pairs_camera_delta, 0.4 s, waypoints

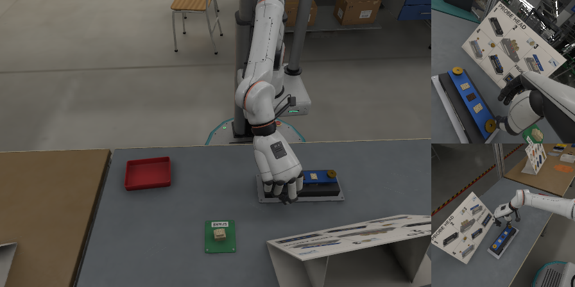R 191 127 882, 5 65 76, 44 67 -60, 39, tips 17 37 177, 33 97 178, 9 97 178, -14 57 94, -31 55 84. Base. Camera 840, -4 -66 -75

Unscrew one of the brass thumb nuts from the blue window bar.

position x=+15 y=-23 z=+19 rotation rx=-0.4 ry=+0.4 rz=+0.1 grip=-1 thumb thumb_x=+5 thumb_y=+0 thumb_z=+0 index index_x=+0 index_y=+0 index_z=+0 middle middle_x=+0 middle_y=+0 middle_z=+0 ring ring_x=+0 ring_y=+0 ring_z=+0 little little_x=+0 little_y=+0 little_z=+0 | base forward=+0 left=+0 turn_left=+0.0
